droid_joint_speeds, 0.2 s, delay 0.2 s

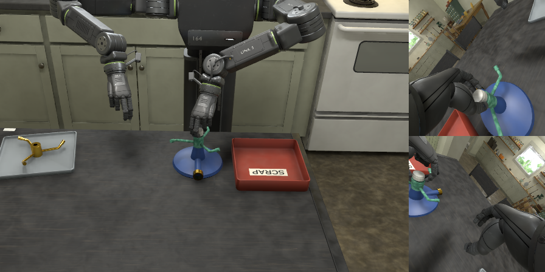R joints 114 76 -122 122 -112 48 -143, 484 -280 939, 0 0 -100, 95 31 0, 46, tips 13 10 104, 20 68 105, 5 69 105, -8 34 55, -17 33 50. L joints 101 12 -118 106 53 -55 89, 485 -59 877, -1 1 -100, -92 40 2, 28, tips 15 -19 105, 20 -60 105, 5 -60 104, -8 -35 47, -18 -35 42. Torso joints 682. Base. Camera 1593 -94 1608, -83 4 -56, 2 100 4

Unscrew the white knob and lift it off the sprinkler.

[0.00, -0.01, 0.00, 0.00, -0.01, 0.00, 0.01, 0.43, 0.000, 0.000, 0.000, 0.000, 0.000, 0.000, 0.000, 0.000, 0.000, 0.000, 0.000, 0.000, 0.000, 0.000, 0.000, -0.01, 0.03, -0.08, -0.41, 2.30, 0.61, -3.35, 0.60, 0.000, 0.000, 0.000, 0.000, 0.000, 0.000, 0.000, -0.004, 0.005, 0.003, 0.007, 0.024, 0.000, 0.006, 0.017, 0.000, 0.000, 0.000, 0.00]
